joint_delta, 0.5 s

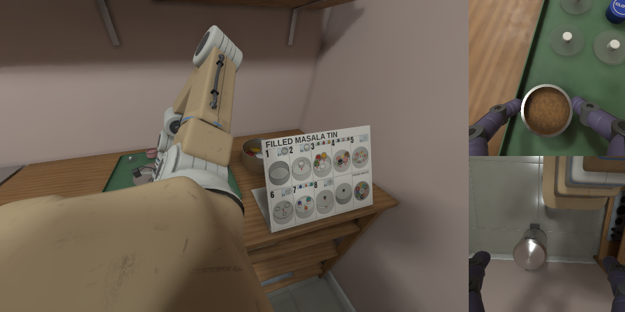R joints 116 34 -91 137 -84 23 105, 273 -212 125, 0 0 -100, 0 100 0, 126, tips 0 -74 146, 0 74 147. L joints -32 133 -97 135 13 6 11, -131 504 46, -42 -13 -90, -29 96 0, 54, tips 0 35 146, 0 -35 147. Torso joints 475. Base. Head 75 35. Camera 45 86 501, 22 78 -58, 96 -27 0

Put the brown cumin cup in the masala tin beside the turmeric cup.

L500500500500500500500482t500487498i500518497 E499500
